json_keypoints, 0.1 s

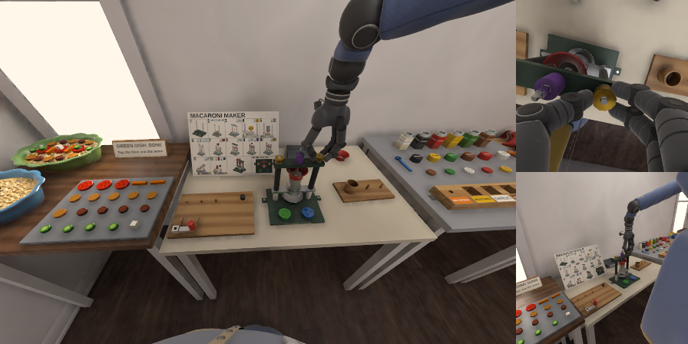R 637 -134 238, 0 1 -100, 36 -93 0, 19, tips 0 -21 176, 15 21 177, -15 20 177. Head 8 42. Camera 138 7 587, 74 11 -67, 14 -99 0
{"arm": {"points": [637.1, -135.0, 357.6, 630.3, -116.0, 237.7, 644.4, -152.5, 237.5], "thumb": [0.0, -21.4, 175.7], "index": [15.2, 20.9, 177.4], "middle": [-15.2, 19.7, 177.4]}, "head": [0.139, 0.730]}

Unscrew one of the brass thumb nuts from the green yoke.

{"arm": {"points": [635.5, -135.7, 358.3, 627.5, -126.0, 238.3, 645.2, -143.0, 238.3], "thumb": [0.0, -11.6, 171.9], "index": [15.2, 14.3, 175.6], "middle": [-15.2, 12.9, 175.3]}}
